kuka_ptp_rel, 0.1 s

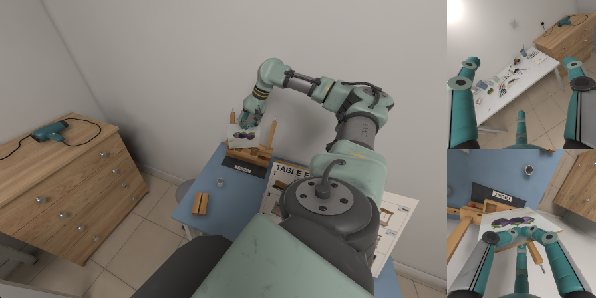R joints 67 91 -62 95 125 -96 23, 407 -567 289, 26 11 -96, 95 16 27, 1, tips 0 -7 146, 6 2 146, -10 6 147. L joints 157 25 67 117 -35 -145 7, 214 592 579, 95 9 -30, 8 -100 -4, 142, tips 0 82 147, 71 -41 147, -71 -41 147. Torso joints 402. Base. Head -48 43. Camera 78 -63 703, 49 -55 -68, -74 -67 0

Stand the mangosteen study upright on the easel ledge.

R: PTP_REL {A1 -0.32, A2 0.64, A3 -0.15, A4 -1.28, A5 -0.13, A6 1.79, A7 0.98}
R: GRIP(9.3)
R: SET_index({index_x -1.0, index_y 1.1, index_z 1.0})
